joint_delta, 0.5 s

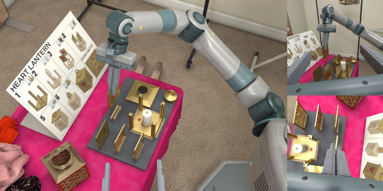R joints 122 41 -90 74 -60 97 -26, 658 -253 191, 14 35 -93, 92 -39 0, 2. L joints 78 31 -22 96 -60 72 -12, 576 84 316, 1 -100 -7, -99 -2 10, 128. Torso joints 314. Base. Camera 556 413 1150, -1 -56 -83, -100 1 1

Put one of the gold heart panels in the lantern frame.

R555530517614540508604498 L498500500501500500499500 T502 B500500500
